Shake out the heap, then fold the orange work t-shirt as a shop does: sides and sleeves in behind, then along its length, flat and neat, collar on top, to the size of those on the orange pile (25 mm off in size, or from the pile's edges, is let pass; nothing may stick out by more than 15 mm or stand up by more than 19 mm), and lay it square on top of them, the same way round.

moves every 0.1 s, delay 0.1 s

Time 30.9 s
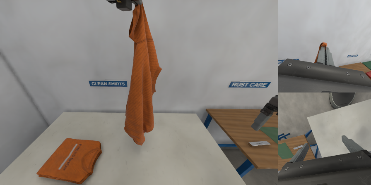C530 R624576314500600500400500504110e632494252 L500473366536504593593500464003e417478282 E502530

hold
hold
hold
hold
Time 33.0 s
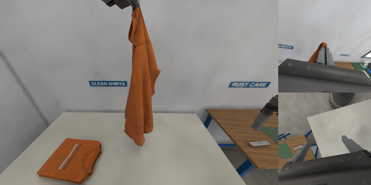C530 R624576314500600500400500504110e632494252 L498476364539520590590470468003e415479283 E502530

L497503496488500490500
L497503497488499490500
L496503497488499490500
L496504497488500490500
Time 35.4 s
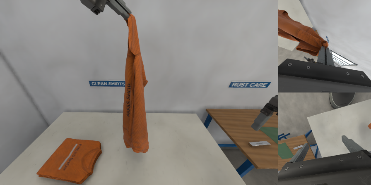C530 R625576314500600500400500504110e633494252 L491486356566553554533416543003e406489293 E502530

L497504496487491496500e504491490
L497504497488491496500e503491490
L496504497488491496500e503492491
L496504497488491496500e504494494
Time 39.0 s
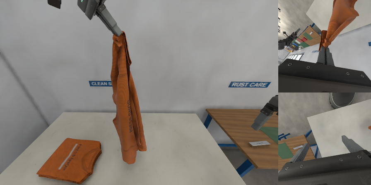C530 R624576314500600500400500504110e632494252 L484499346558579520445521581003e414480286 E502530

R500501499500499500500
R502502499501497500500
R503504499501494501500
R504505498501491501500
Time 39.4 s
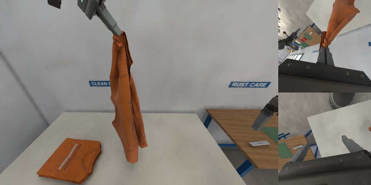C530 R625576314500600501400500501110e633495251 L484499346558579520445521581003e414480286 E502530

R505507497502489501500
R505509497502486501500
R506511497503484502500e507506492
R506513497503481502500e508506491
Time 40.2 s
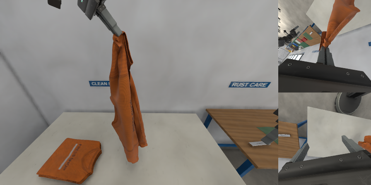C530 R629586311493599508411497454110e641502244 L484499346558579520445521581003e414480286 E502530

R502521496507471502500e514516487
R500523496509469501500e513517487
R497525496510468501500e514519486
R494525496511467501500e514521487
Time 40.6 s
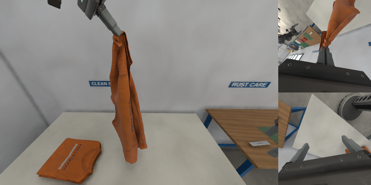C530 R630596310486598514438503421110e646509239 L484499346558579520445521581003e414481286 E502530

R492526497512466501500e514522488
R490526498514465500500e513524488
R486526499515465499500e513525489
R482525499516464499500e512526490
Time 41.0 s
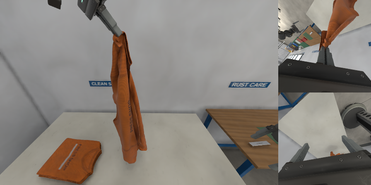C530 R626606309476595522482518403110e652519234 L484499346558579520445521581003e414480286 E502530

R479524500518464499500e511527492
R476524501519464498500
R474522501521465497500
R471521502522466497500
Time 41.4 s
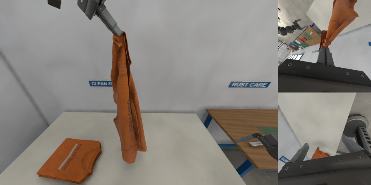C530 R617617309465588531531542415110e656530231 L484499346558579520445521581003e414481286 E502530

R469518503523467496500e508530496
R468516502523468495500e507530498
R466513502524469495500e506530499
R465510503525471495500e505527501
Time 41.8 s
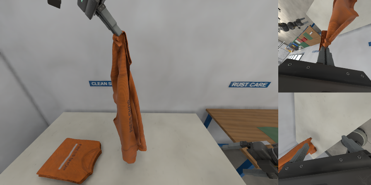C530 R605624310453579539566561455110e659542231 L484499346558579520445521581003e414480286 E502530

R464508503526473495500e504528501
R465506503525475494500
R465504502525477494500
R467503501524478494500
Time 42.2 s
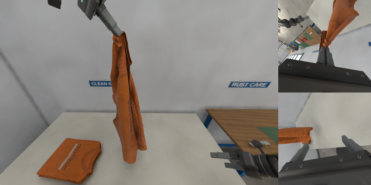C530 R590627312443568546579562506110e660553232 L484499346558579520445521581003e414480286 E502530

R468501501524480494500
R469499501523482493500
R470497501522484493500
R472497500521485494500
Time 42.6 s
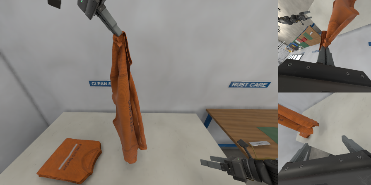C530 R577627312436558550576545546110e660562235 L484499346558579520445521581003e414480286 E502530

R475497500520487495500
R477496499518489495500e498514508
R479495500516490495500e498511510
R481494500515491495500
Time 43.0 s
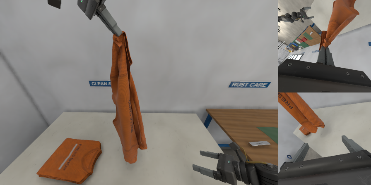C530 R567626312431549553569523569110e660569238 L484499346558579520445521581003e414481286 E502530

R484497499512493496500
R487497498511494497500
R489497499509495497500
R491497499507496498500
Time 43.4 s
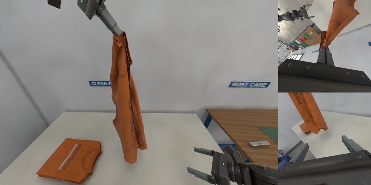C530 R561624312428544554562507578110e659573240 L484499346558579520445521581003e414480286 E502530

R494497499505497499500
R496499499503498499500
hold
hold
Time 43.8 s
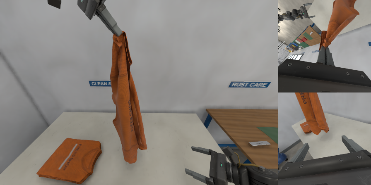C530 R558624312427542554559500581110e659574240 L484499346558579520445521581003e414480286 E502530

hold
hold
R495500501501501501497
R490500503502502502500
R482501505503503502490e495520512
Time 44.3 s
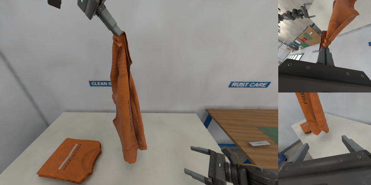C530 R556624312427541555560500580109e658577241 L484499346558579520445521581003e414480286 E502530

R477502506503504503482
R471502508504504504500
R467503509505504505491
R465503509505505506500
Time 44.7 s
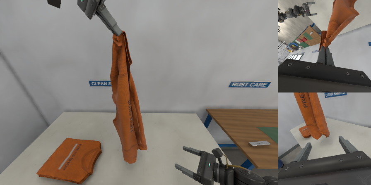C530 R545625315428534561564499577082e653591248 L484499346558579520445521581003e414480286 E502530

R466503509505506505492
R467502509505505505500
R466502509505505505491
R466502509505505505500
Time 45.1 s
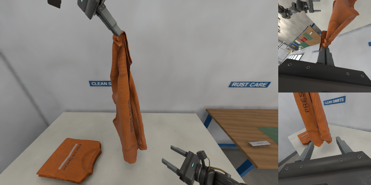C530 R531626319431524568570499572065e641612252 L484499346558579520445521581003e414480286 E502530

R466503508505506505491
R466503509505506505500e454546498
R467503509505505505493
R470502508505504505500
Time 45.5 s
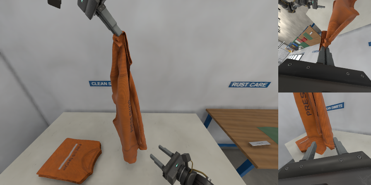C530 R517627323435514574575499566049e623631252 L484499346558579520445521581003e414481286 E502530

R474502506504504505497
R480501505503504503500
R486500503502503502500
R493500501
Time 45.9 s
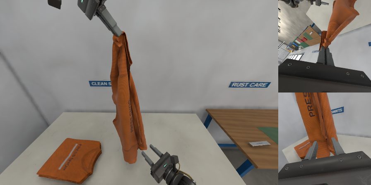C530 R509628325438508578578500562046e610641250 L484499346558579520445521581003e414481286 E502530

R498500500
hold
hold
R498500502
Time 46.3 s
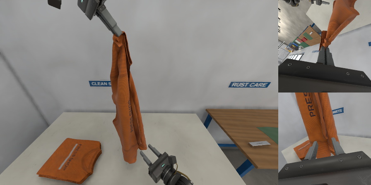C530 R508628326438507578579500562046e608641250 L484499346558579520445521581003e414481286 E502530

R496500505
R493501509
R491502512501500500497
R489503514
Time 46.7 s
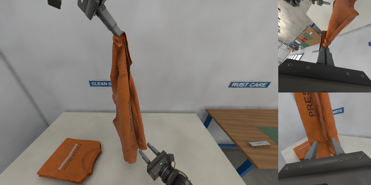C530 R506628329438507578579500562046e606642253 L484499346558579520445521581003e414481286 E502530

R487503516
R487502517
R487502517500499500497
R488502515
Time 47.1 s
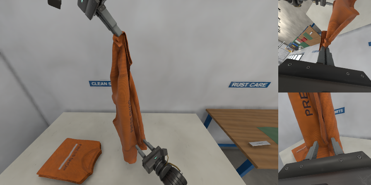C530 R500630336438506578578500562040e601642259 L484499346558579520445521581003e414481286 E502530

R490502513
R492502510
R495501506
R497501503
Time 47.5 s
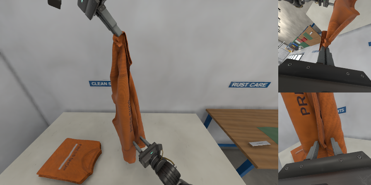C530 R497630340438506578578500563040e598642262 L484499346558579520445521581003e414481286 E502530

R499500501500500500497
hold
hold
hold
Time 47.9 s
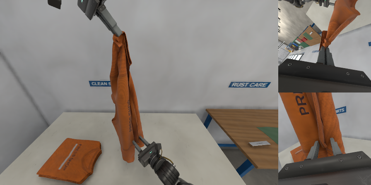C530 R496630341438506578578500563037e597642263 L484499346558579520445521581003e414481286 E502530

hold
hold
hold
R500500499500500500503
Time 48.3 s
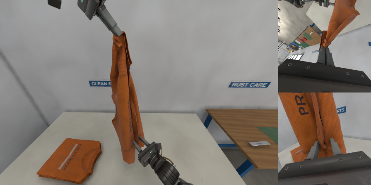C530 R496630341438506578578500563037e597642263 L484499346558579520445521581003e414481286 E502530

hold
hold
R500499500500500500497
R500499500500500500490
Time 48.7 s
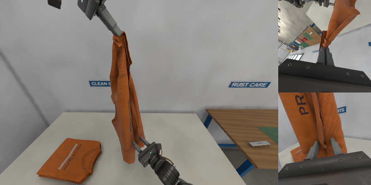C530 R496630340438506578578500563040e597642263 L484499346558579520445521581003e414481286 E502530

R500499500500500500490
R500500500500500500496
hold
hold
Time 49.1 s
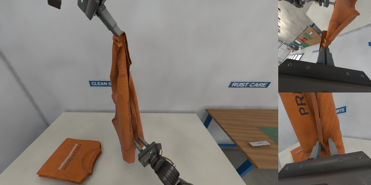C530 R497630341438506578578500563026e597642263 L484499346558579520445521581003e414481286 E502530

hold
R500500499500500500490
R500500499500500500490
R500500500500500500497
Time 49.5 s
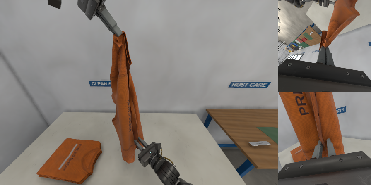C530 R497630340438506578578500563016e597642263 L484499346558579520445521581003e414481286 E502530

hold
hold
hold
R500500499500500500493
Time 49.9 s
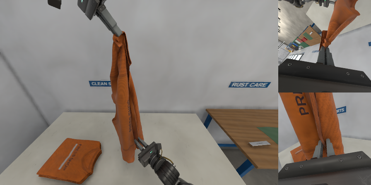C530 R497630341438506578578500563013e597642263 L484499346558579520445521581003e414481286 E502530

R500500499500500500493
hold
hold
hold
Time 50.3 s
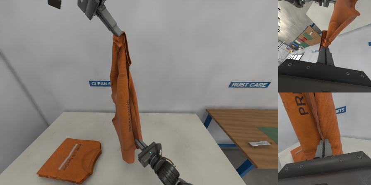C530 R497631340438506578578500563004e597642263 L484499346558579520445521581003e414481286 E502530

hold
hold
hold
hold
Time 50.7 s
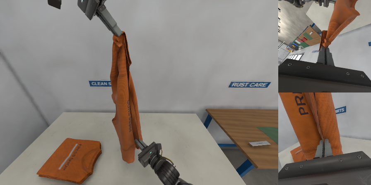C530 R497631340438506578578500563004e597642263 L484499346558579520445521581003e414481286 E502530

hold
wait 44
R505497501500500499500 L500499501501500500500
R511495501500499498500 L500499503502500500500
R519492502500498496500 L501499505504501500500
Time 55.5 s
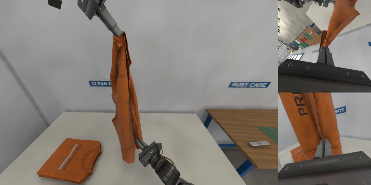C530 R499629341437507578578499563004e600641263 L484499347558579521445519581003e414481286 E502530

R526490504500498495500 L502500507505501500500
R531486505501498494500 L502500509506501501500
R534484506501497493500e543467515 L501499511507501501500
R536483507501497492500e545461516 L501499511507502501500
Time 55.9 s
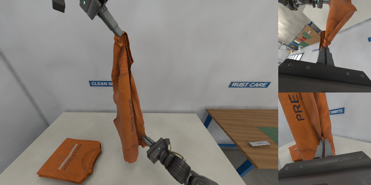C530 R510624342436512576575492565004e614631268 L485499350558577526446512583003e414481286 E502530

R535484507501497492500 L501499511507502501500
R534483508501496492500 L501500512507501501500
R534482508501496492500 L501499512508501501500
R534482509500497492500 L501499512508502501500
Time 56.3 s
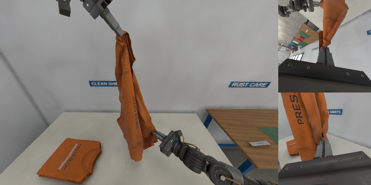C530 R525617346434518573571482569004e631614272 L485499355557575533448503585003e414482287 E502530

R533482509500497492500 L501499512507502501500
R532481510501498492500 L501499513507501501500
R532481510501499491500 L501499513508501502500
R533481512502500490500 L501499514508501503500
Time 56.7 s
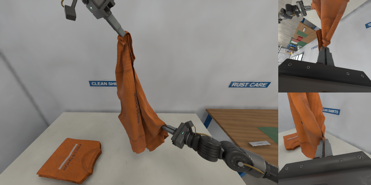C530 R538610350435525571566474570004e642598272 L486499361557573539450493586003e414482289 E502530

R533480513502501490500 L501499514508501503500
R533480514502502490500 L502499514508501503500
R532480515502503489500 L502498515508501504500
R532480516501503489500 L501498516508501504500
